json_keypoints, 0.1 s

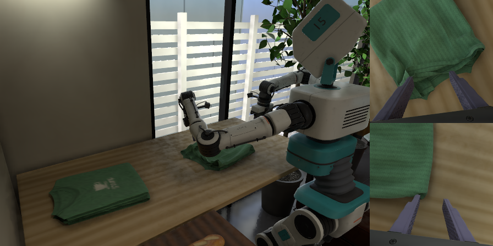R 378 40 110, 10 2 -99, 13 -99 0, 49. L 452 374 100, 4 -28 -96, -97 20 -10, 77. Base. Camera -527 1028 658, 81 -47 -36, -51 -86 0
{"right": {"points": [365.8, 37.6, 229.7, 373.4, 73.9, 110.4, 382.7, 5.4, 110.2]}, "left": {"points": [446.7, 407.6, 214.8, 404.5, 383.6, 94.7, 499.3, 364.2, 104.7]}, "base": [0.0, 0.0, 0.000]}

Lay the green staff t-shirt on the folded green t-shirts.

{"right": {"points": [368.6, 40.0, 229.8, 375.7, 75.9, 110.4, 384.4, 7.3, 110.3]}, "left": {"points": [463.9, 380.5, 225.1, 423.3, 366.5, 103.3, 512.6, 335.2, 114.4]}, "base": [-0.1, 0.0, 0.000]}
